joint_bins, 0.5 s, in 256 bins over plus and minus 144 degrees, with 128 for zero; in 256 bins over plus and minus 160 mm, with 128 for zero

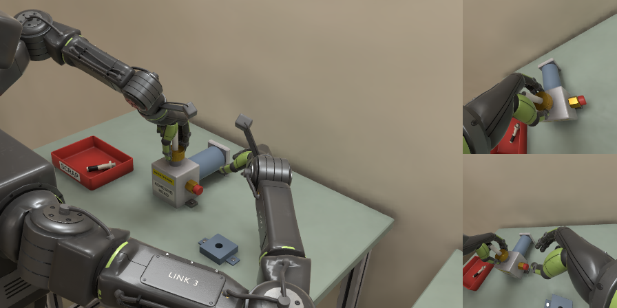R joints 72 70 -67 115 -87 35 -121, 491 -158 177, 0 82 -57, 100 1 0, 32, tips 15 23 124, 23 70 125, 7 70 125, -10 40 66, -21 39 60. L joints 113 16 -106 103 73 -84 103, 497 26 129, -1 1 -100, -96 -28 0, 36, tips 15 -21 124, 24 -73 125, 6 -71 124, -10 -40 59, -21 -40 53. Torso joints 364. Base. Camera -223 -738 755, 66 54 -51, 65 -76 5

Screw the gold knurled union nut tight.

128 128 128 128 128 128 128 84 128 128 128 128 128 128 128 128 128 128 128 128 128 128 128 124 141 131 128 136 154 74 57 127 136 132 128 123 130 128 124 130 128 127 126 128 127 127 128 128 128 128
